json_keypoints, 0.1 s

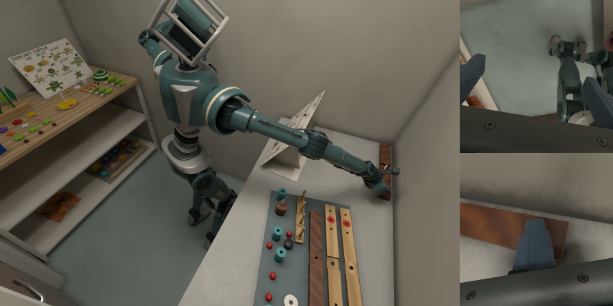R 547 -721 39, 59 -48 -65, -64 -77 -1, 0. L 284 363 351, 1 0 -100, -1 -100 0, 110. Base. Camera -358 -762 865, 43 56 -71, 79 -61 0
{"right": {"points": [476.1, -663.4, 117.9, 552.9, -712.8, 39.5, 540.2, -728.2, 39.3]}, "left": {"points": [283.2, 362.0, 470.8, 283.5, 297.6, 350.5, 284.6, 427.5, 351.1]}, "base": [0.0, 0.0, 0.000]}

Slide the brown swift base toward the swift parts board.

{"right": {"points": [476.3, -663.5, 114.2, 553.1, -712.7, 35.6, 540.1, -728.3, 35.3]}, "left": {"points": [283.3, 361.7, 470.9, 283.7, 297.3, 350.5, 284.7, 427.3, 351.2]}, "base": [0.0, 0.1, 0.000]}
